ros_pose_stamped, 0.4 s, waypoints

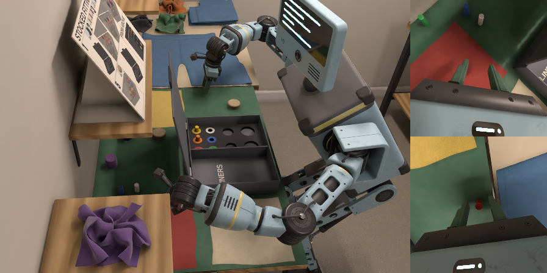R 479 -388 28, 21 0 -98, 0 -100 0, 45. L 682 306 88, 29 -49 -82, -87 -49 -1, 45. Base. Camera 678 1140 1126, -10 -73 -67, -99 10 3
right_pose: {position: {x: 0.4787, y: -0.3879, z: 0.0277}, orientation: {x: -0.994, y: 0.002, z: -0.105, w: 0.001}}
right_gripper: {position: 0.0446}
left_pose: {position: {x: 0.6820, y: 0.3061, z: 0.0878}, orientation: {x: 0.823, y: -0.482, z: 0.260, w: 0.147}}
left_gripper: {position: 0.0449}
base: {forward: 0.0000, left: 0.0000, turn_left: 0.000}

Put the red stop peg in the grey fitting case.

right_pose: {position: {x: 0.4793, y: -0.3885, z: 0.0279}, orientation: {x: -0.994, y: 0.002, z: -0.105, w: 0.001}}
right_gripper: {position: 0.0396}
left_pose: {position: {x: 0.6820, y: 0.3068, z: 0.0880}, orientation: {x: 0.824, y: -0.481, z: 0.261, w: 0.146}}
base: {forward: -0.0001, left: 0.0000, turn_left: 0.000}
